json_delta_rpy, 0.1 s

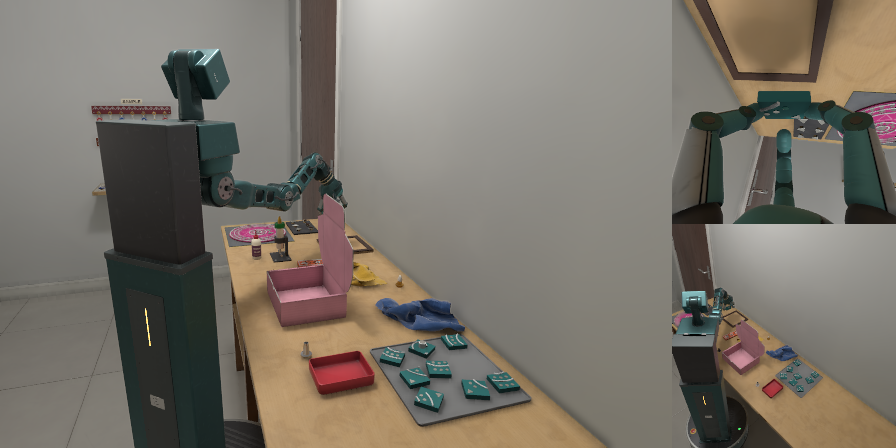R 765 -53 950, 40 17 -90, -19 98 10, 39, tips 0 -35 152, 31 18 152, -12 7 146. Base. Camera -825 -759 1420, 88 38 -29, 40 -92 2

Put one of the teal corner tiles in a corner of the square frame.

{"arm": {"position": {"x": 0.8, "y": 1.1, "z": -22.0}, "rotation": {"roll": 4.2, "pitch": -1.0, "yaw": 1.1}, "grip": 0.16}}
